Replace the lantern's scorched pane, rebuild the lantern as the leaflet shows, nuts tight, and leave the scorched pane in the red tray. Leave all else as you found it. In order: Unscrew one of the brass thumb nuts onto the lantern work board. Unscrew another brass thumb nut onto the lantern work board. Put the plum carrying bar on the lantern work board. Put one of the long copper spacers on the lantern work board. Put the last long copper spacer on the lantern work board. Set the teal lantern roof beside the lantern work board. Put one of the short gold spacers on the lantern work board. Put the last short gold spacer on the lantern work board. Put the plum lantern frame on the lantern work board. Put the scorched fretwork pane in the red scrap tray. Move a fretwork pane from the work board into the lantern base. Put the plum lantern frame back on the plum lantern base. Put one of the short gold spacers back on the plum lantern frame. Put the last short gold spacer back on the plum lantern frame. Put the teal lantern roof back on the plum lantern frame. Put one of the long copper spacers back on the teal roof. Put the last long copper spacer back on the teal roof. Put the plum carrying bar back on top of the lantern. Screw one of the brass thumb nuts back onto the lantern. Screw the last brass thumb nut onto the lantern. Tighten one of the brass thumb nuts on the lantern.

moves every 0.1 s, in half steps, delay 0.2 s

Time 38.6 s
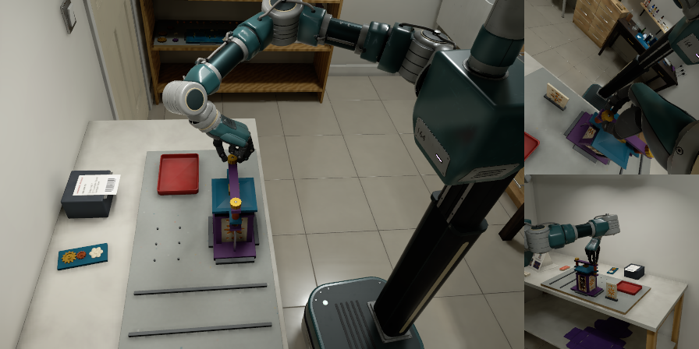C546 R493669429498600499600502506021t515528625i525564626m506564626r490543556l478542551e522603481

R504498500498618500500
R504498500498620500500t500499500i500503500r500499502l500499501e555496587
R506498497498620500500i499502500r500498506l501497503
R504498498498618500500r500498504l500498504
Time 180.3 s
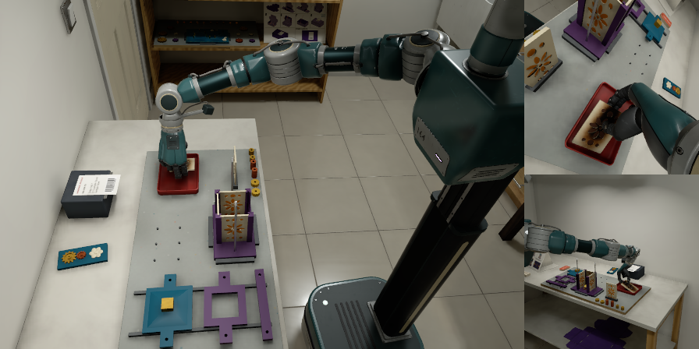C546 R454712460497595532508532406023t515528624i524566625m507566625r490541565l479539558e526634480

R506508477
R506502479498500500500
hold
hold
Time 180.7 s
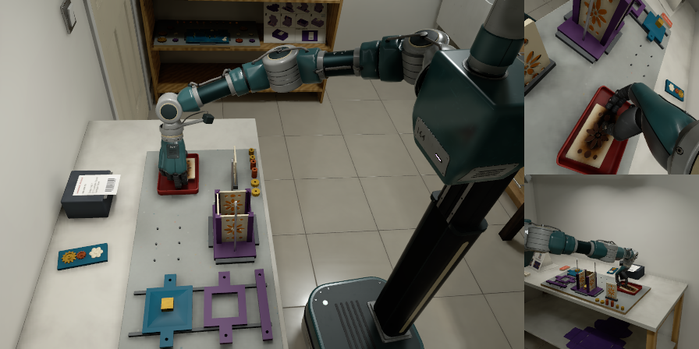C546 R454715456497595530508530405024t515528624i524566625m507567625r490540566l478539560e526636478

hold
R504484498
R506468497500502502500t500501500i500498500m500498500
R512454501498512504500t500504500i500496500m500496500e513476549
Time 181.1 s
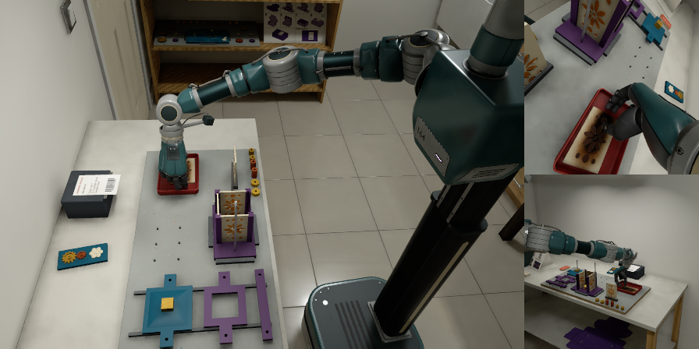C546 R454715455497596529508529405024t515528624i524566625m507567625r490540566l478539560e526635478

R524448504495524507500i500496500m500496500e530470578
R541446508491540511500i500496500m500496500e550466604
R553446509489554515500i500499500m500499500
R561450510487564515500t500505499i499497499m500497499r500501499l501501499
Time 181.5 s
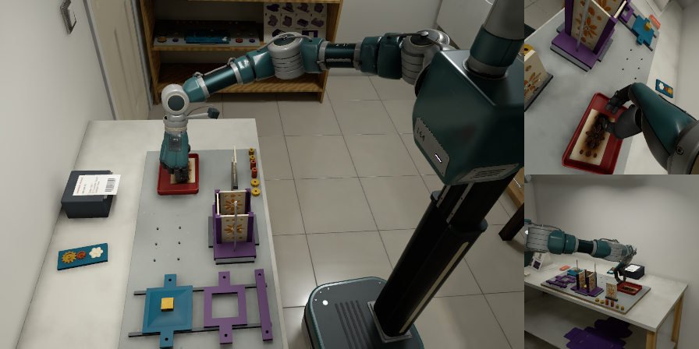C546 R458705456497596527492526404016t515531624i524562625m507562625r490540566l478539560e532629494

R561454508485566513500t500499500i499500500m500501500r500500501l501500500
R561460506485566511500t500503499i500498499m500498499r500500499
R561464506485566510500t500499501i501501501m500500501r500500501
R561468506485566508500t500502500i501500500m500499500r499500500
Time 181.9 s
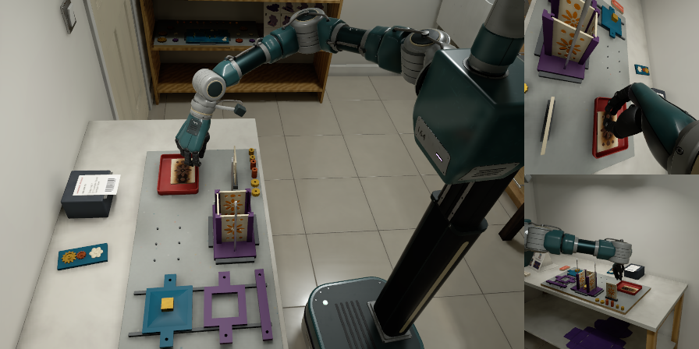C546 R470696458497598519449515415013t515533624i523560625m507561625r490540566l479539559e547623514

R561470508485566508500t501507498i499497499m500497499r500500498l500501498
R559474508486568505500t500499500i499500500m500501500r500500501l500501500
R559478508486568503500i500501501m500501501r500500501l500500501
R557486509488566501500r500500501
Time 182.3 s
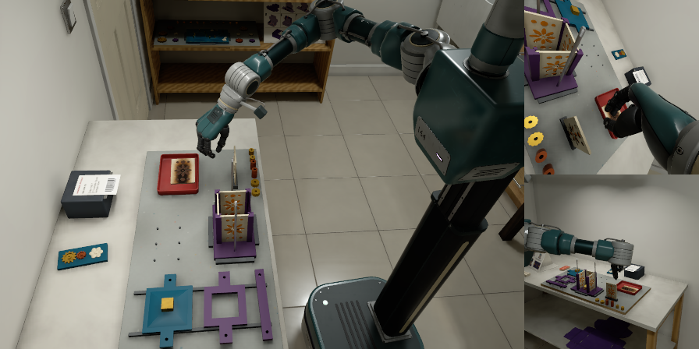C546 R480691460498599510419504441007t516537623i523559624m507559624r490540565l479539558e557619522

R553494509488562501500
R541506506492548501500
R526516503494530501500
R512518501498514500500
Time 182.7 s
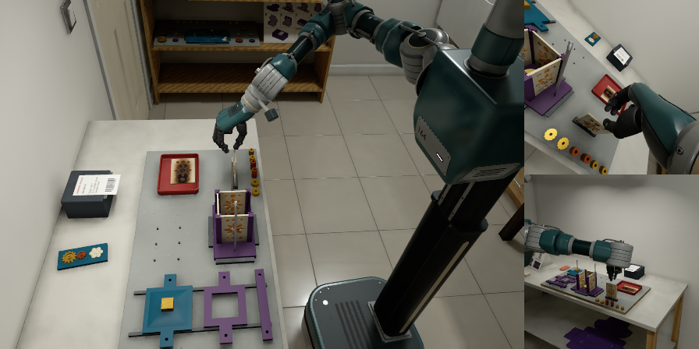C546 R492689462499600501401499484013t515533624i524561626m507561625r490540566l479539560e567617527

R506512499
hold
hold
hold
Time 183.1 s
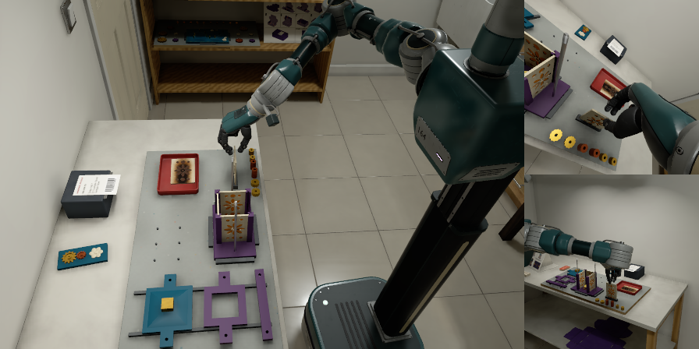C546 R493692462499600500400499490013t515533624i524561626m507561625r490540566l479539560e567618527

R502508498
R502518496
R502524496
R502520498t500501501i500496500m500497500
R502514500t500504501i500494500m500495500
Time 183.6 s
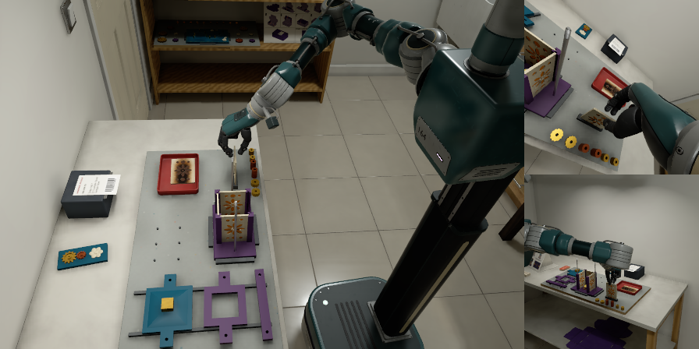C546 R493695462499600500400499490013t515533624i524561626m507561625r490540566l479539560e566619526

R502508500i500494500m500494500
Rt500506500i500493500m500494500
Rt500506500m500494500
hold
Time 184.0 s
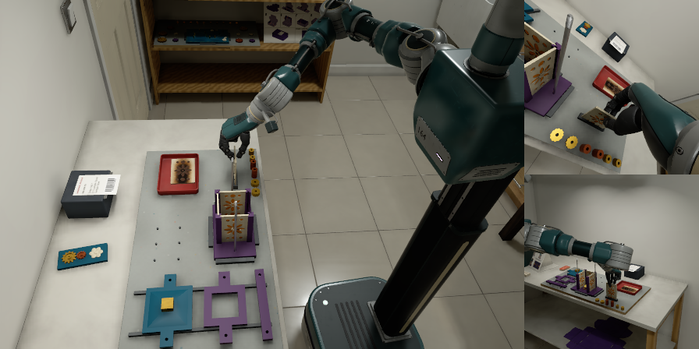C546 R493697462499600500400499490003t515536625i524554626m507555626r490540566l479539560e566620526

Rt501507497i499496498m499498498l500500499
Rt501513495i498494497m499496497r500500497l500500497
Rt502517493i498492496m499494495l501500497
Rt502515494r500500497
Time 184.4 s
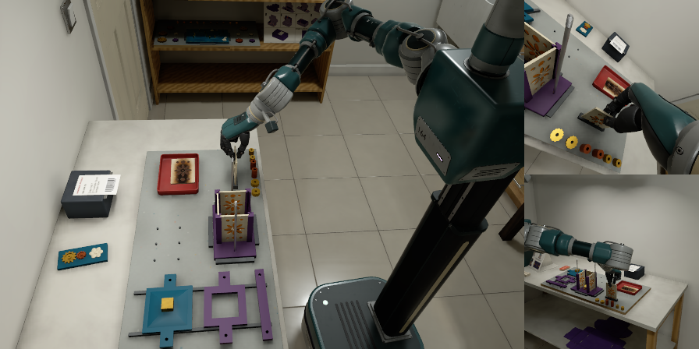C546 R493697462499600500400499490000t515538625i524553626m506553625r490540565l478539559e566620526

Rr500500497l501501497
R504496498m500493497
R504482498i497492497r500500497
R502462498m499494497r500500497l500500498
R501438494500500498500
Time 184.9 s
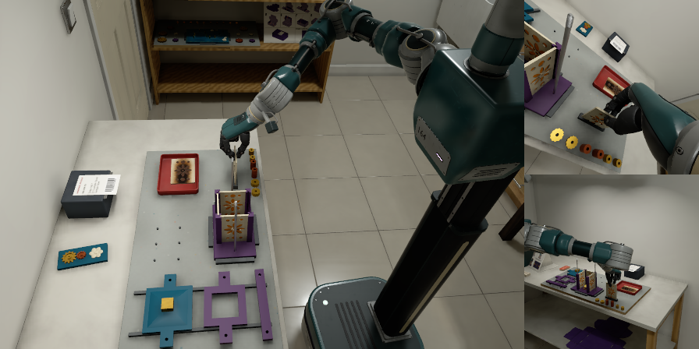C546 R493697462499600500400499490000t515538624i525552626m507553625r490540561l479540555e566620526

R505422487500500496500m499494497r500501497l500500498
R511410473501500492500e494476501
R516406454503500486500
R520414432502500480500r499501499l500501499
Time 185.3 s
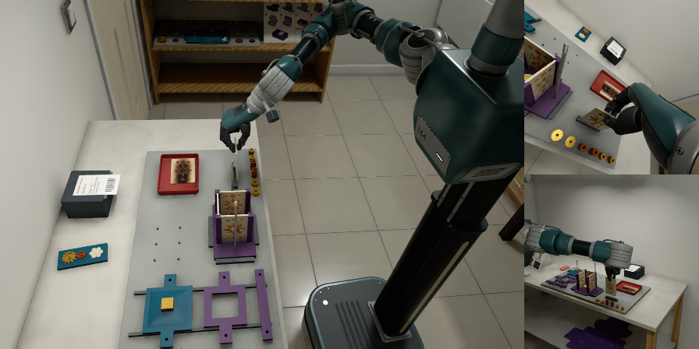C546 R494684460501600500400501491000t515539624i524552626m506553625r490540558l479540553e567616527

R520428414502500476500
R516448400503500470500
R510462393505500467500r500502499l500501499e392504424
R497480388505500465500e391502410
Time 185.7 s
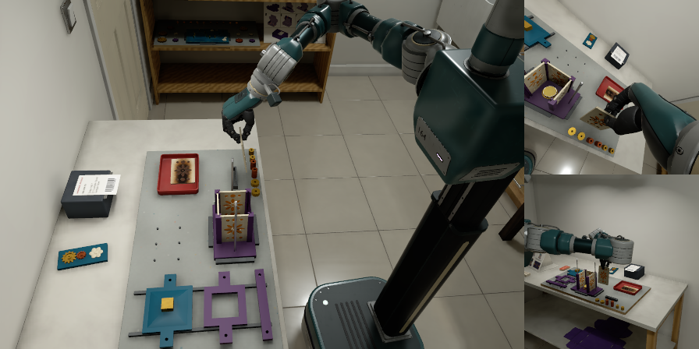C546 R498668447515599501402515491000t515539624i524552626m506553625r490541557l478541552e553616519

R485492387503500466500
R476506392503500468500
R471514404503500472500
R475520428502500480500
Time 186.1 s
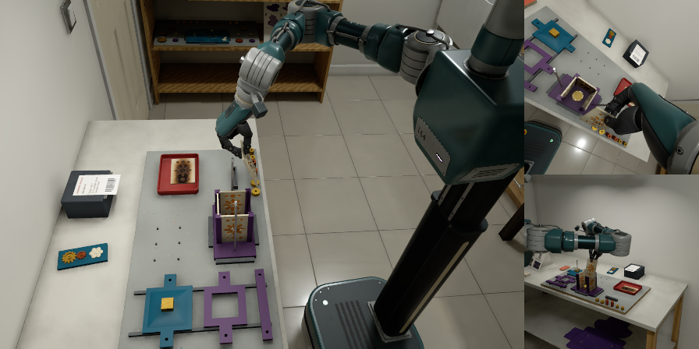C546 R498664424538592503408538491000t515539624i524552626m506553625r490543556l478542551e532617499

R483520453501500488500
R494516478
R499508494500500498500
hold
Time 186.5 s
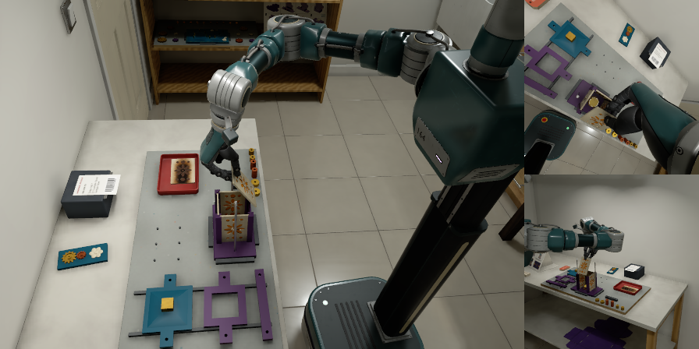C546 R493668411550586505414551492000t515539624i524552626m506553625r490543556l478542551e525619486

hold
hold
hold
hold
hold
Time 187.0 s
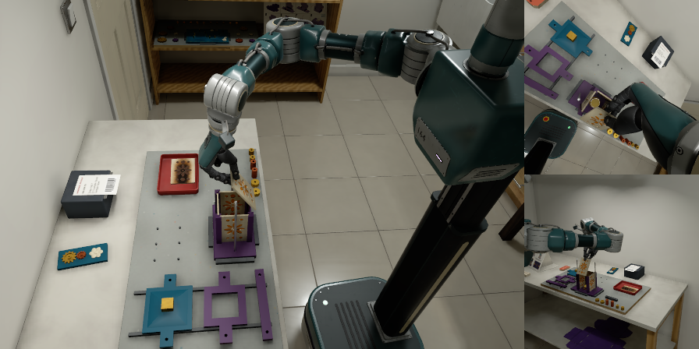C546 R493669411551586505414551492000t515539624i524552626m506553625r490543556l478542551e525620486

hold
hold
R502500498
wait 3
R500502498499502506500
R498504498497502512500
R498504498499502512500
R498502500499500510500
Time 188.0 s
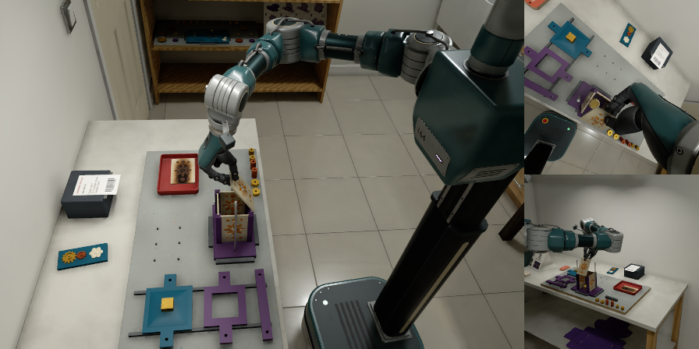C546 R492670411548588504412548492000t515539624i524552626m506553625r490543556l478542551e526620487

R506498497499500514500
R514492499498500520500
R520490500498500520500
R516492500498500516500
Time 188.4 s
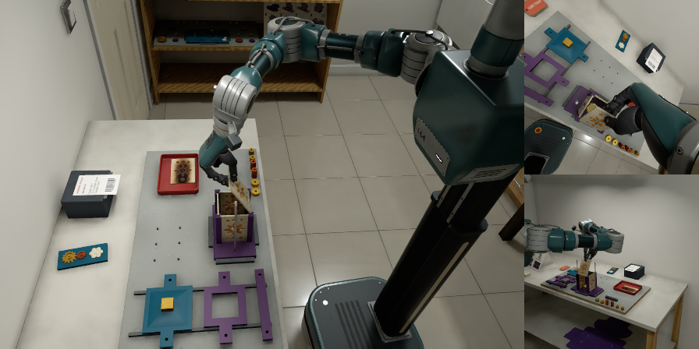C546 R492670411540591503409540492000t515539624i524552626m506553625r490543556l478542551e526620488

R510496499
R506498497500500504500
hold
hold
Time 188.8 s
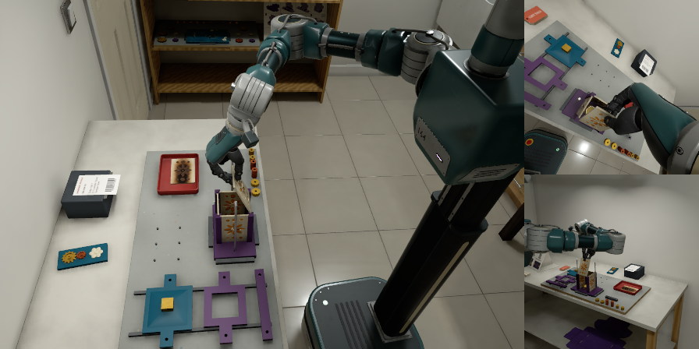C546 R494669411531595502405531492000t515539624i524552626m506553625r490543556l478542551e528620492

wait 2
R500500500
R500502500
R504502500
R512500499501500508500e505496510
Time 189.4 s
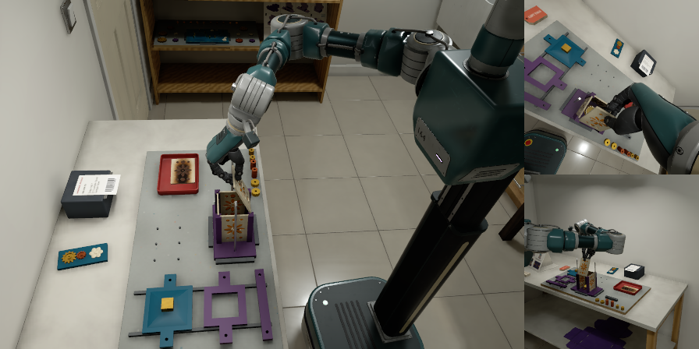C546 R494669411531595502405531492000t515539624i524552626m506553625r490543556l478542551e528620492

R520496498500500518500e507494513
R524494500498500522500
R524496500498500522500
R516498500
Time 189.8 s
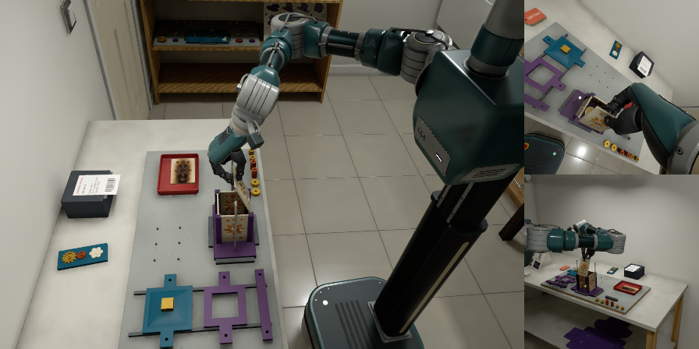C546 R496669411524597502403524492000t515539624i524552626m506553625r490543556l478542551e529619494

hold
R504500498500500500500
hold
hold
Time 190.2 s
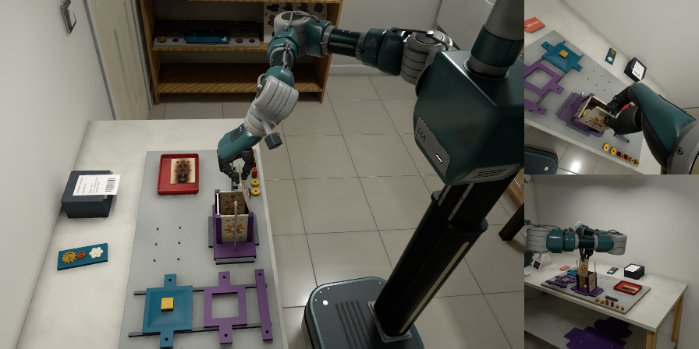C546 R498668412516599501402516492000t515539624i524552626m506553625r490543556l478542551e530620495

R514502499499500512500
R524502500498500524500
R534504501499500530500
R534510501499500526500
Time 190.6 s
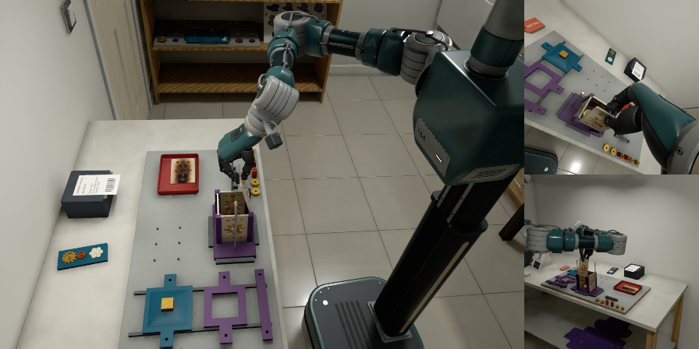C546 R499668412511599500401511491000t515539624i524552626m506553625r490543556l478542551e531621497

R526520500
R516528500502500500500
R508540499501500494500
R504548500
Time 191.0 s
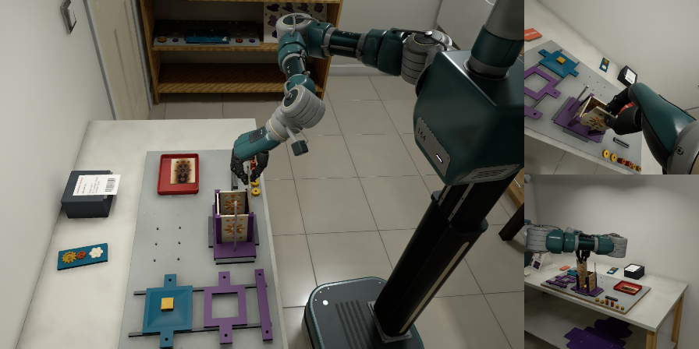C546 R504670412497600499400497491000t515539624i524553626m506553625r490543556l478542551e533623498

R504554500e508520501
R504554500e506518499
R504554498e506520497
R504554498
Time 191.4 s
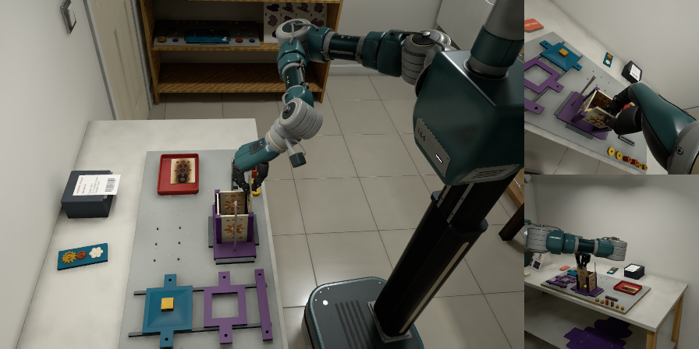C546 R504681413500600500400500491000t515539624i524553626m506553625r490543556l478542551e534628498

R504548498
R504542500
R504526500t501514496
R504512500
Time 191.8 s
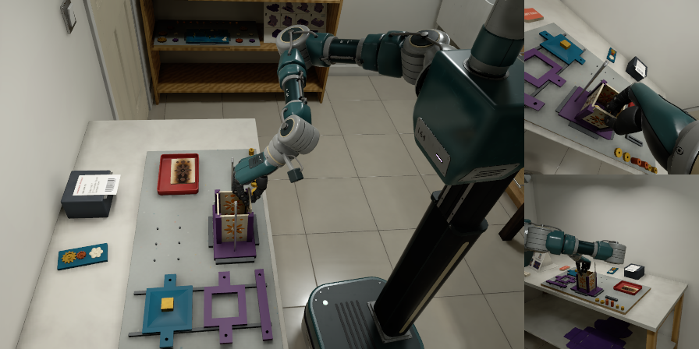C546 R504692412500600500400500491000t515539624i524553626m506553625r490543556l478542551e535633497

hold
R504502498
hold
hold
Rt501510497i499493498m499495498
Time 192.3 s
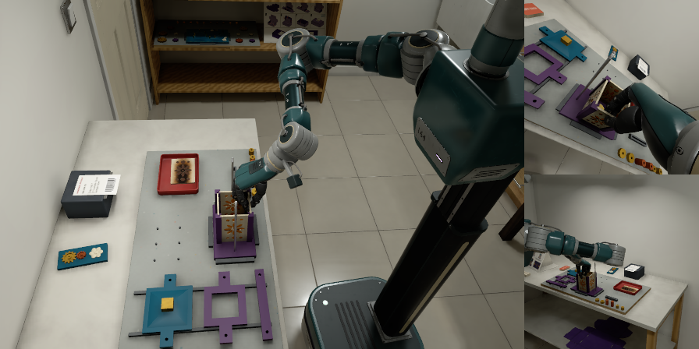C546 R504694413500600500400500491000t515539625i524553626m506553625r490543556l478542551e535633497

Rt500503499i500498499m500498499
Rt500499500i500501500m500501500
Rt500499500m500501500
Rt500498500i499502500m500502500
Rt500498500i499502500m500502500
R502498500t500497500i499503500m500503500
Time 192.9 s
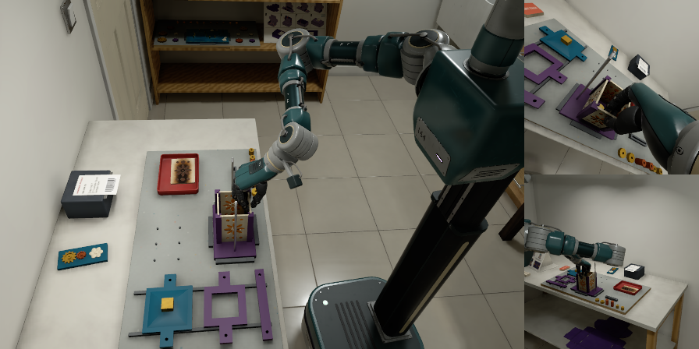C546 R504694413500600500400500491003t514537625i524555626m506555625r490543556l478542551e535634497

Rt500498500
Ri500503500m500501500r500499502l500499501
Rt501501500i501501500r500498506l501498505
R502498498t501499500i501502500m500502500r500499504l500499504
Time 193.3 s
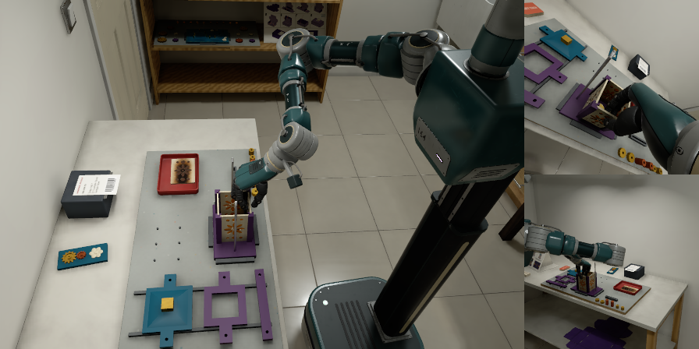C546 R504694413500600500400500491008t514534625i523558626m506558625r490543556l478542551e535634497

R502492498t500494500i500507500m500507500r500497504l501498504
R502482498t500491500i500509500m500509500r500498504l501499504
R502474498l501499504
R504470498
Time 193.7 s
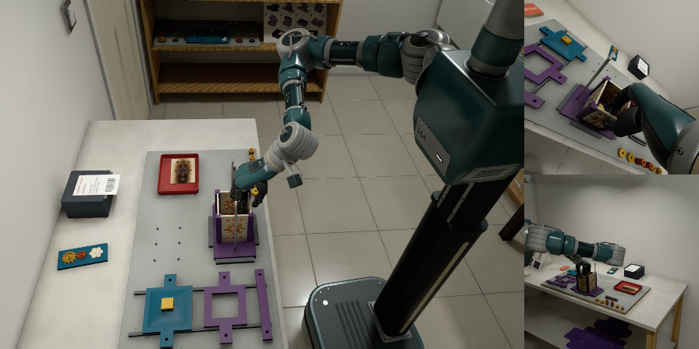C546 R504693413500600500400500491019t515530625i524564626m506564625r490539562l479539556e535633497

R511466487r500501502
R520462474i500500499l500500501e482486482
R535470446e467498453
R547486425e461514425
